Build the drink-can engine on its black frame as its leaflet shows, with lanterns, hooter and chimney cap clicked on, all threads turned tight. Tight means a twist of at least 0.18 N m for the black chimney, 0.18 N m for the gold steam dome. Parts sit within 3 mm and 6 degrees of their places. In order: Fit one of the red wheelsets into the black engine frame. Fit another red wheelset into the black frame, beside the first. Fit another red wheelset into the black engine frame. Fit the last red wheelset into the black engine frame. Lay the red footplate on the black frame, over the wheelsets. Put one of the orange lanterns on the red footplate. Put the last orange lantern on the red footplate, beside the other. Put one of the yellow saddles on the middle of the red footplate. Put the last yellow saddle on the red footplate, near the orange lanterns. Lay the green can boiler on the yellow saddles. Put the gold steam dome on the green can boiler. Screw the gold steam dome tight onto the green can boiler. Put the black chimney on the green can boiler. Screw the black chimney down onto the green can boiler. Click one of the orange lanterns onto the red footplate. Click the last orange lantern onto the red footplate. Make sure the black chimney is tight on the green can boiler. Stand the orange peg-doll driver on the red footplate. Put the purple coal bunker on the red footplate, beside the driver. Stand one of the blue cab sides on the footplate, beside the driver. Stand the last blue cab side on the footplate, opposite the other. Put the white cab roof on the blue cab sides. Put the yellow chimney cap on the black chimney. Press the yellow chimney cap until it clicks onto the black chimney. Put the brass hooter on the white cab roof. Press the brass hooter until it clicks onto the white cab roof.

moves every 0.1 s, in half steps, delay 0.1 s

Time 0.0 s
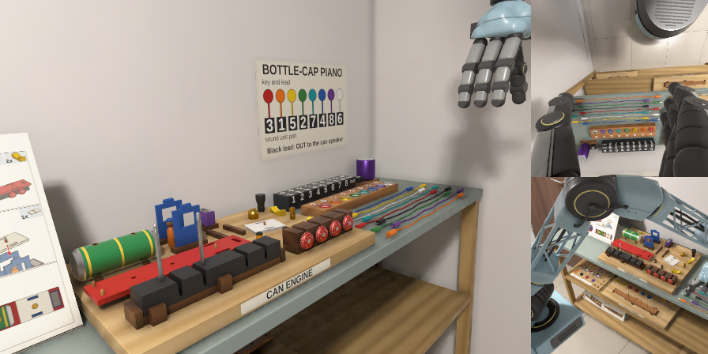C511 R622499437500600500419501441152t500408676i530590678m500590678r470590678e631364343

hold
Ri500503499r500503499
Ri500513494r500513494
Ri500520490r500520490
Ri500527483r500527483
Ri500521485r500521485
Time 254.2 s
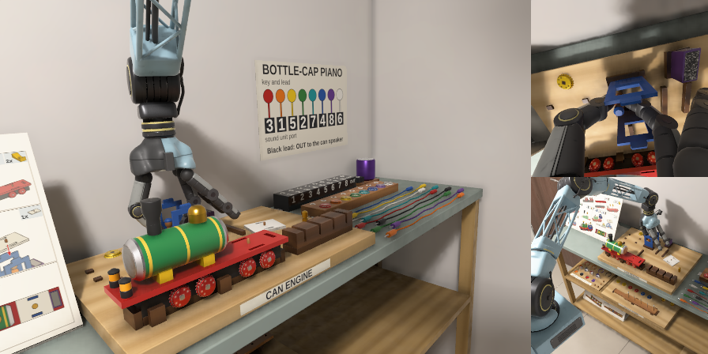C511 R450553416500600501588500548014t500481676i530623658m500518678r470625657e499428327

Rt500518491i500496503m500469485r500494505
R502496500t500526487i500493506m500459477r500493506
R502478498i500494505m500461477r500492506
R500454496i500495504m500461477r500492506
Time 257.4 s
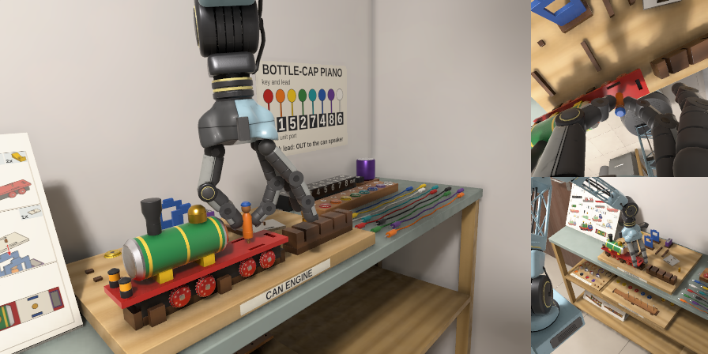C511 R490539384503600502597497523009t500483675i530595676m500515677r470595676e509392301

hold
hold
R502500502
hold
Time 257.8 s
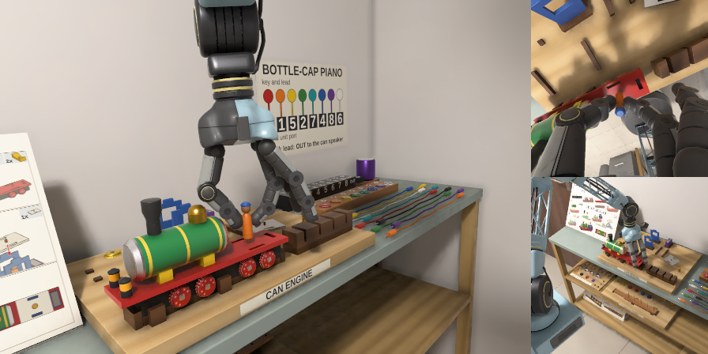C511 R490539384503600501597497523009t500483675i530595676m500515677r470595676e509392301

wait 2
R500500500
R498502500
R498504500
R500506500
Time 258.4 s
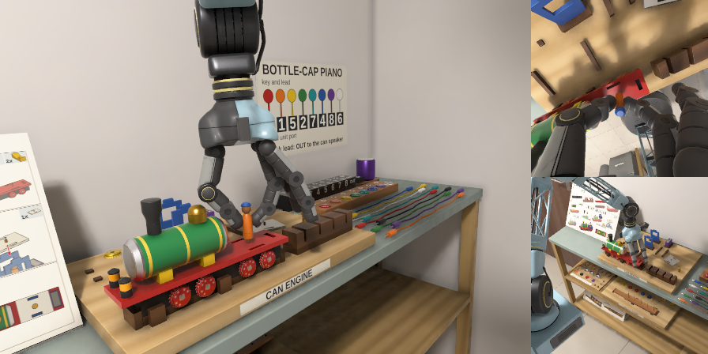C511 R490539384503600501597497523009t500483675i530595676m500515677r470595676e509392301

R502510500
R500510500500500502500
R500506500
hold
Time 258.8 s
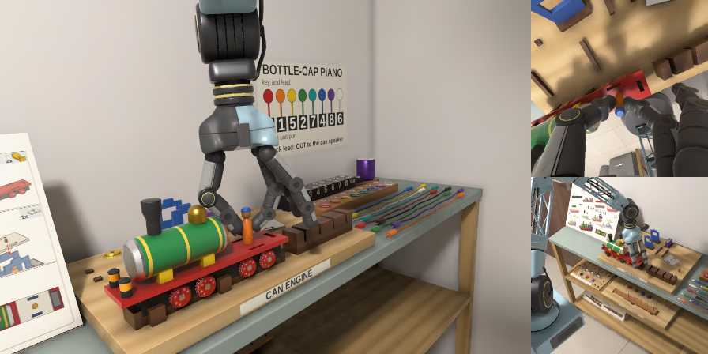C511 R490541384502600501597497523009t500483675i530595676m500515677r470595676e509393302

hold
R500500502
hold
hold
Rt500513495m500478491
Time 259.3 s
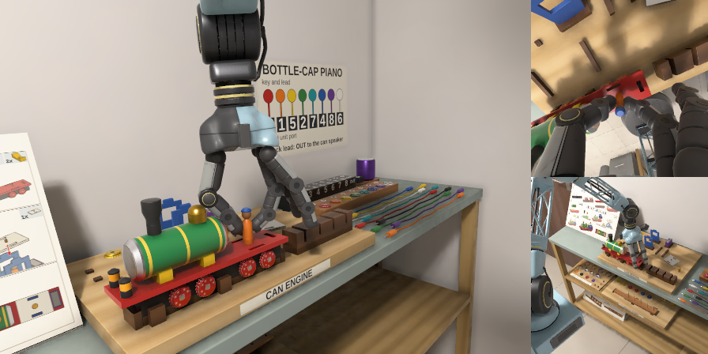C511 R490541384502600502597498523009t500483675i530595676m500515677r470595676e509393303

Rt500499500m500499500
Rm500501500
hold
Rt500500499m500500499
Rt500499500
Rt500496500m500503500
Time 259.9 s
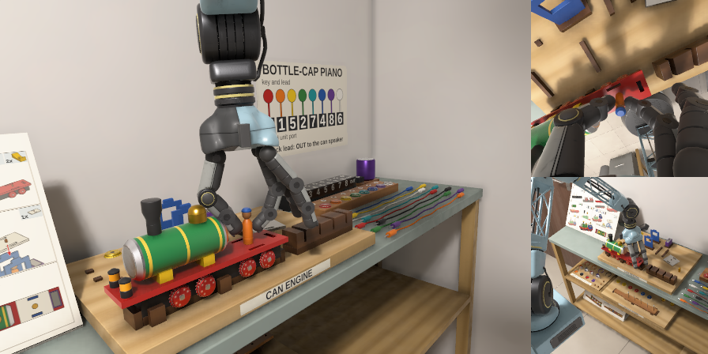C511 R490541384502600502597498523014t500481675i530595676m500518678r470595676e509393303

Rt500496500m500503500
hold
Rt500498500i500514492r500514493
R500488500i500520489m500501500r500520489
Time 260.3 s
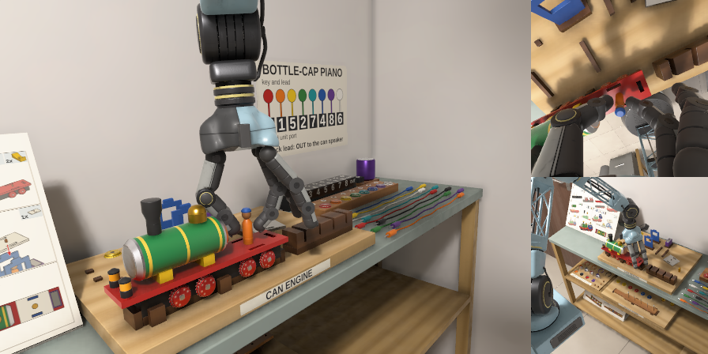C511 R490541384502600502597498523020t500477675i530595676m500521677r470596676e509393303

R500468500t500498501i500520488r500519488
R500450500i500516489m500501501r500515489
R500446498i500511492r500511491
R500460500i500507494
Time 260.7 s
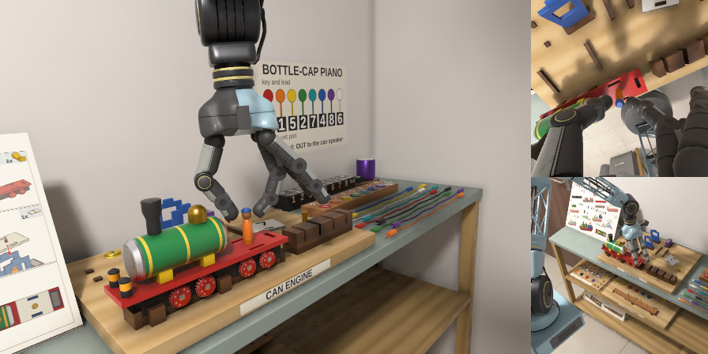C511 R490534384502600502597498523023t500476676i530620661m500522678r470619662e511390301

R502482500r500504497
Ri500503497
R500500500
hold
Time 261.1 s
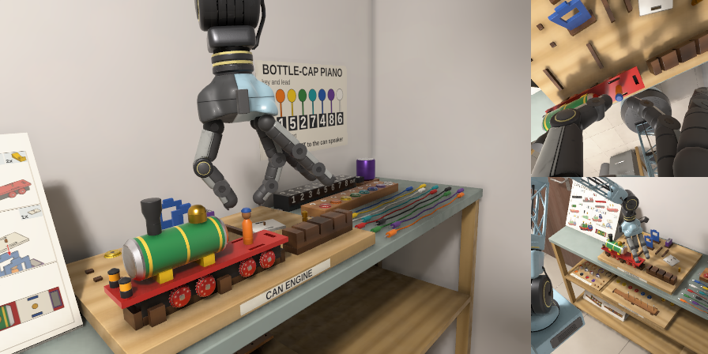C511 R491530384502600502597498523023t500476676i530622660m500522678r470625657e513387299

R495498512502496502500t500497500m500503500
R487494533506492505500t500496500m500504500
R476494554511486509500
R470498573513480513500e507506538
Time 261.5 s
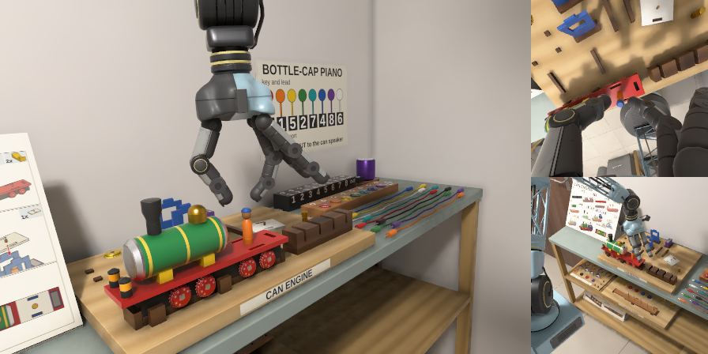C511 R488529389500600505596499527029t500473676i530622659m500525678r470624657e513387300

R465504585517478515500e508510550
R461508589519476514500e513510557
R461510589519476514500e515510561
R463514587521478514500
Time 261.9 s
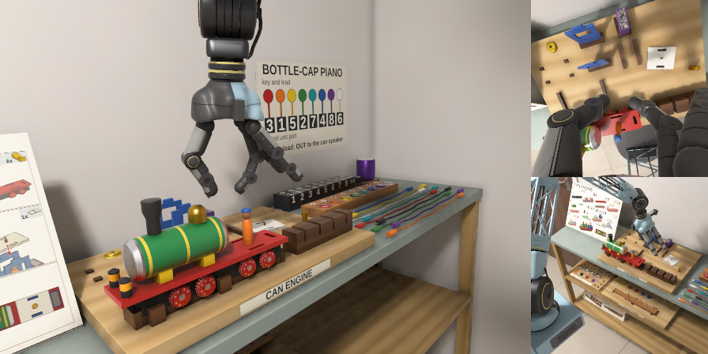C511 R480530407489598515590504543031t500472676i530622659m500526678r470624657e515389310

R463518587521478514500
R463522587521478514500
R465528587523478512500
R465536581523480512500
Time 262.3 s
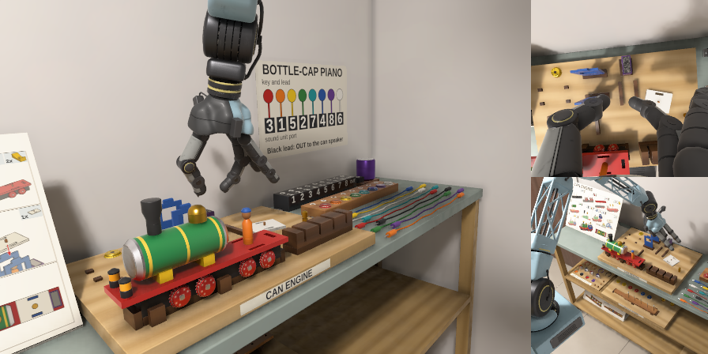C511 R472534426477594526581504558031t500472676i530622659m500526678r470624657e518393325

R469542567519484510500
R482548548515490509500
R490538527508494505500
R495518508
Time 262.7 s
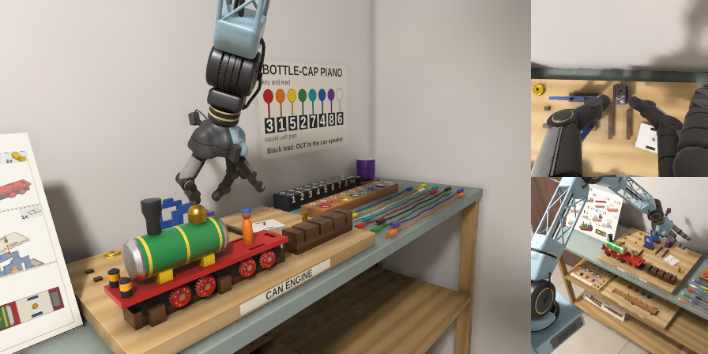C511 R466544439469589534574500567031t500472676i530622659m500526678r470624657e523400341

hold
hold
R502500500
hold
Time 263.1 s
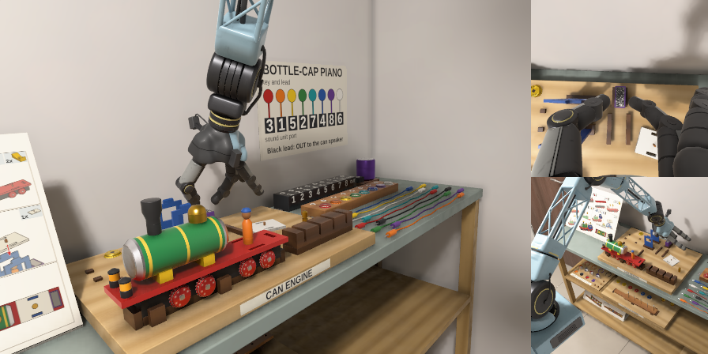C511 R466545439468588535574500567031t500472676i530622659m500526678r470624657e524402343

R500502500
R502512498502498500500
R504524498
R504530498502498500500
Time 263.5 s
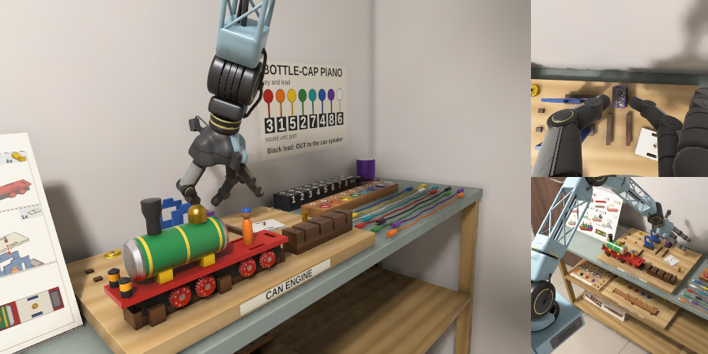C511 R466546439468588535573500568031t500472676i530622659m500526678r470624657e525402344

R502528500
R502522500
R500516500
hold
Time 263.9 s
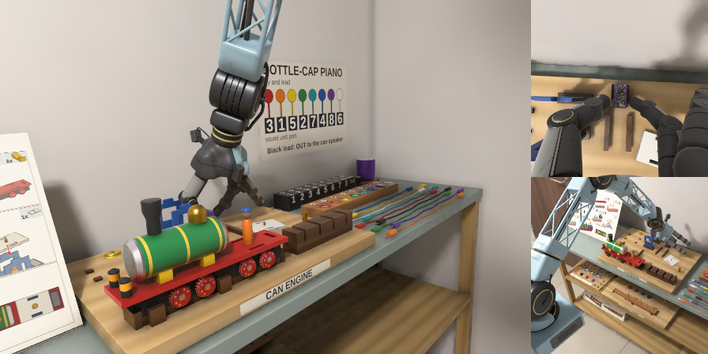C511 R466552439468588535573499568031t500472676i530622659m500526678r470624657e526404348

R500502500
hold
hold
Rt500504500i500502498m500496500
Rt500505500m500494500
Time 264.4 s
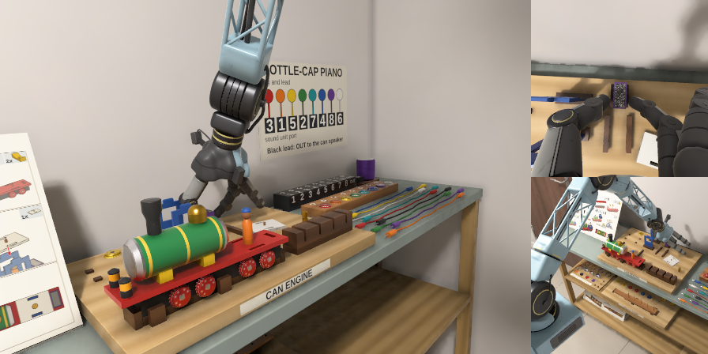C511 R466553439468588536573499568031t500472676i530622659m500526678r470624657e526405349

Rt500505500m500494500
Rt500505500i500503497m500494500
Rt500505500m500495500
Rt500501500m500498499
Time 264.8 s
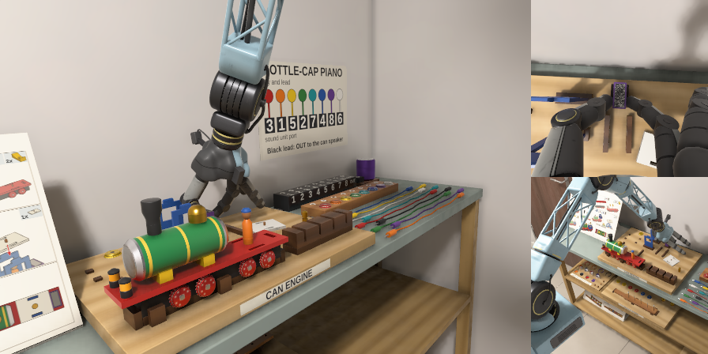C511 R466553439468588536573499568020t500477676i530621660m500520679r470624657e526405349

Rt500510496i500502498m500483493r500498501
Rt500519492i500498501m500470485r500495505
R500490498t500522490i500494504m500466483r500493506
R502470496i500493505r500492506
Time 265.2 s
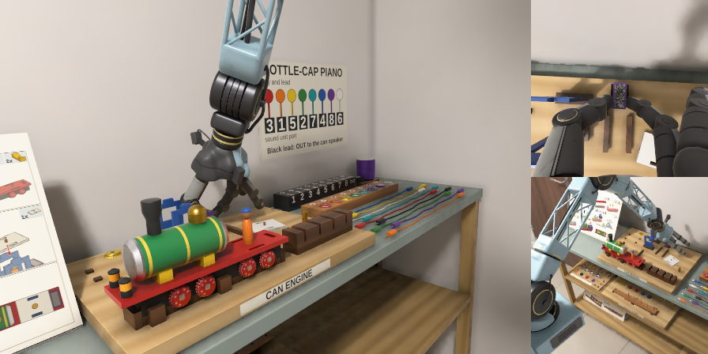C511 R466553439468588535573499568016t500479675i530617664m500518678r470621660e526405349

R511458487t500522490i500496503m500465482r500492506
R526460472i500499501r500492506
R542466454t500522490m500464481r500492505
R555472435i500501499r500492505
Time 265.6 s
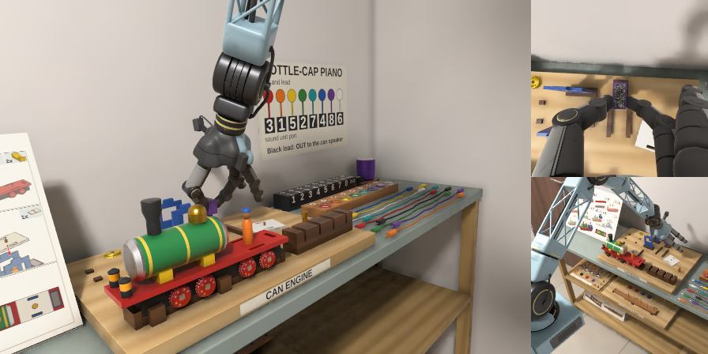C511 R470545435468588536573499568015t500480675i530608670m500518678r470611668e529398346

R560476427t500523490r500493504
R558482429500500498500r500493504
R557486431i500497502r500494503
R558490425i500495503r500495503
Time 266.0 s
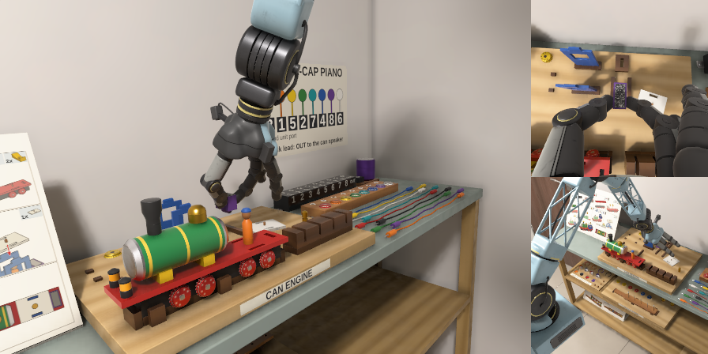C511 R482540420468587537573498568015t500480675i530608670m500518678r470602673e546385348

R564490421498502500500r500496502e581464513
R566490418e573466504
R562492419500500498500e564470501
R558494425500500498500i500498501r500498500
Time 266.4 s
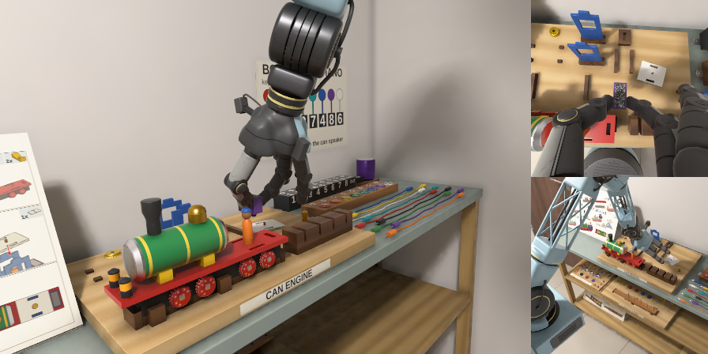C511 R496538403469587537574498567015t500480675i530603673m500518678r470597676e564377351

R551498434500502498500
R526508446500502498500i500498501r500498500
R503516460500502498500
R494514480500502498500
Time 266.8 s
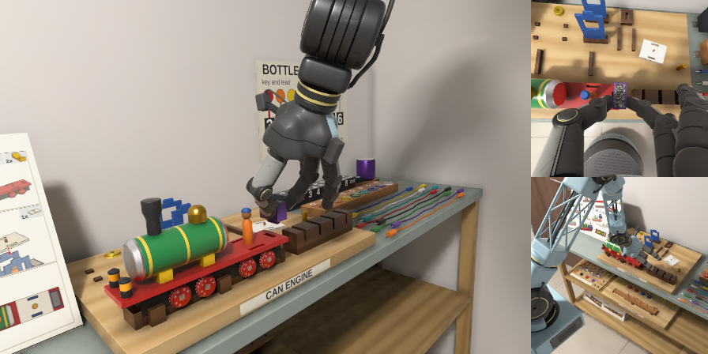C511 R504538390470587539575496566015t500480675i530602674m500518678r470595676e572373351

Ri500498501
R500500500
hold
hold
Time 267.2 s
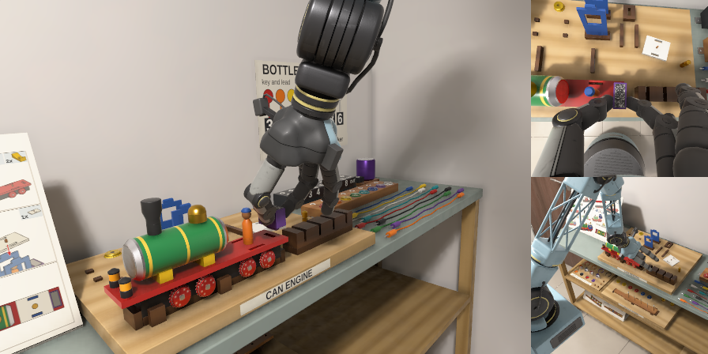C511 R503539388471588539575495566015t500480675i530600674m500518678r470594676e570374351

R500500500498500500500
R496506502492500503500
R492512505486500505500
R496510504488498505500
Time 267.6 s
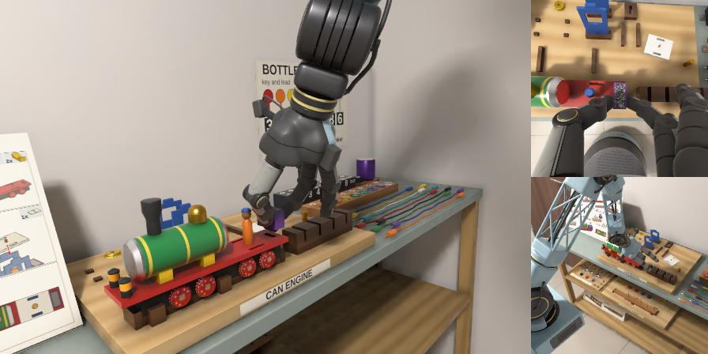C511 R503540388470589535575499566015t500480675i530600675m500518678r470594676e571374352

R498504502
hold
hold
R502502500
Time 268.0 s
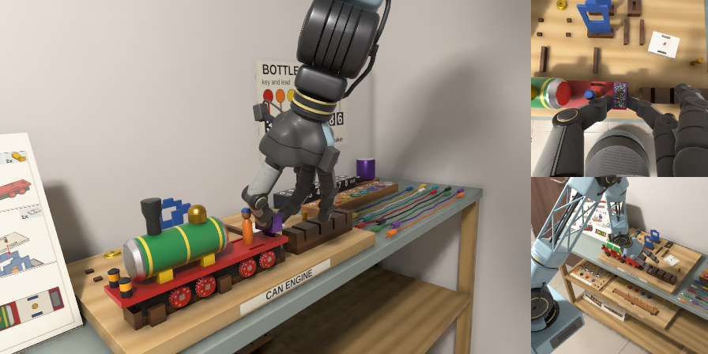C511 R502541389469589532575502567015t500480675i530600675m500518678r470594676e572376354

R502504500
R502506500
R500506500
R500508500
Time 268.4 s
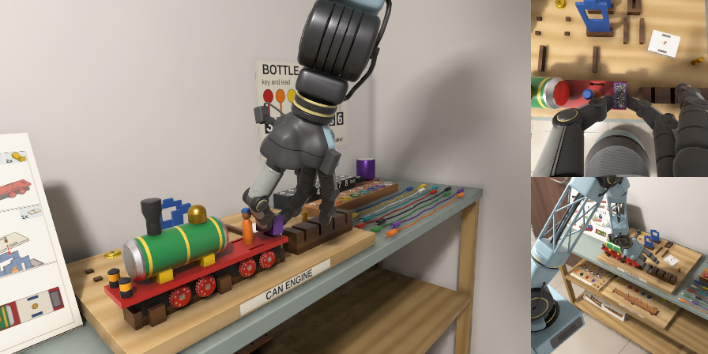C511 R502542389469589532575502567015t500480675i530600675m500518678r470594676e573376355

R500512498
R500510498500502500500
hold
R500502498500500500500
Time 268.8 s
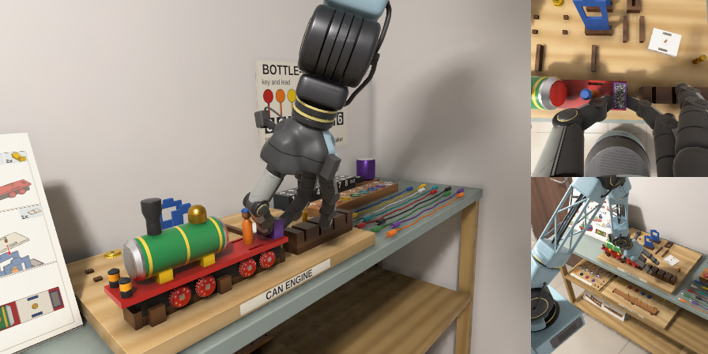C511 R503544389469589533575502566015t500480675i530600675m500518678r470594676e573378357

hold
Rt500517493i500499500m500472487
Rt500506498m500490497
Rt500499500i500501500m500500501
Ri500501500m500501500
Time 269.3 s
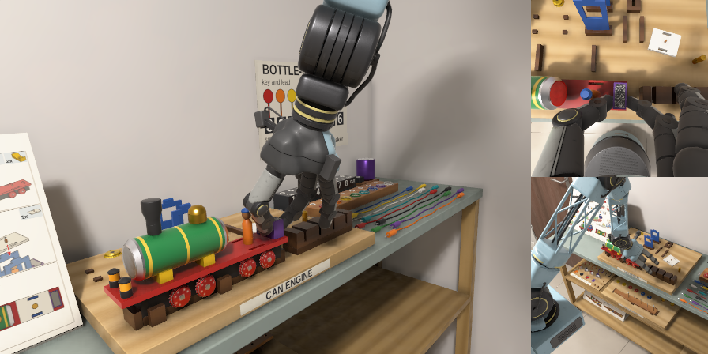C511 R502544389469589533575502566016t500479675i530599675m500519678r470594676e573378357

Rt500499500
Rm500500499
Rt500497500i500501499m500502500r500502499
Rt500494500i500509494m500505500r500511495
Rt500494500i500514491m500505500r500520489
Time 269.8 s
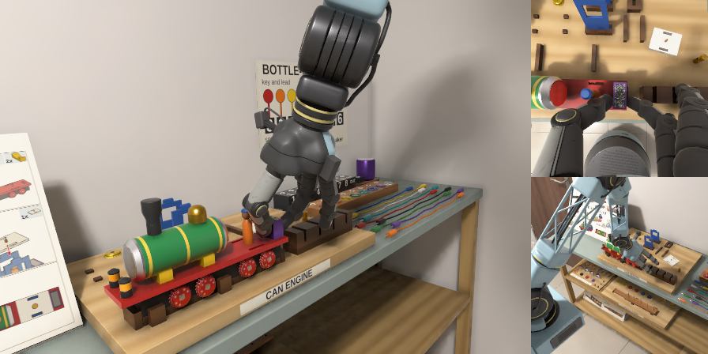C511 R502544389469589532575502566021t500477676i530600675m500521678r470595676e573378357

Rt500497500i500516489m500503500
R500494500i500515489r500515490
R500470500i500511491r500511492
R500448500i500507494r500509493
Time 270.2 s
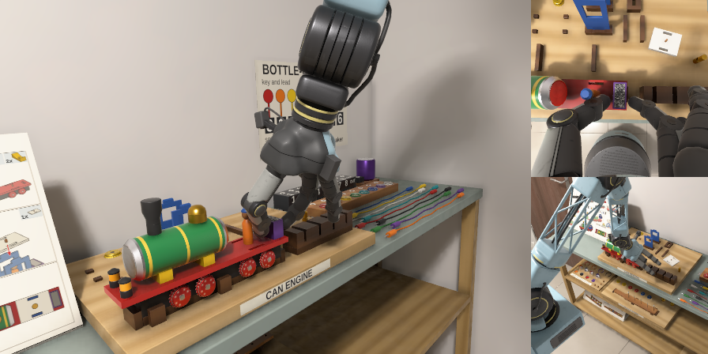C511 R502544389469589532575502566030t500472676i530617663m500526678r470615665e573378357

R500458500i500504497r500506495
hold
R498502502
hold
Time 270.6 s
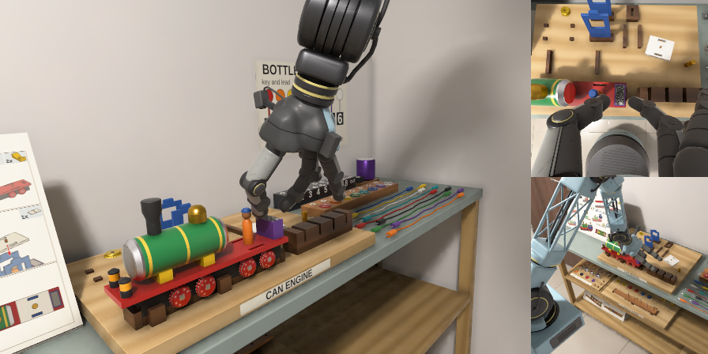C511 R502537389469589532575502566030t500472676i530625657m500526678r470624658e573371349

R500496498t500498500m500502500
R500486500t500495500m500505500
R500474502t500491500m500509500
R502460500t500489500m500511500
